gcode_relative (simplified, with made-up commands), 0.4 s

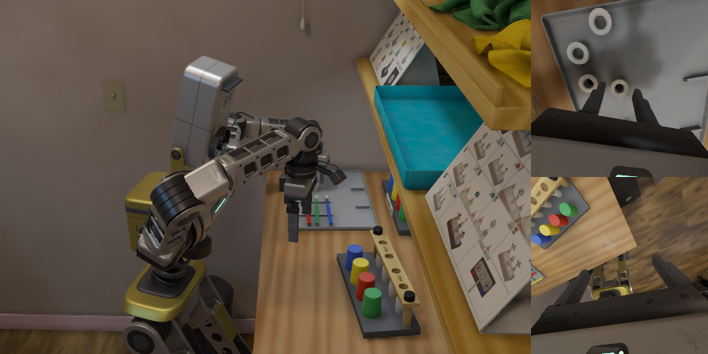R 368 -167 1230, 0 0 -100, 0 -100 0, 110. L 213 696 890, 2 17 -98, 100 -10 0, 48. Base. Camera 633 -1291 1932, -26 85 -46, 96 29 -1

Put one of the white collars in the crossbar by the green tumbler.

T2 G91 G1 X0.9 Y-0.4 Z-12.3
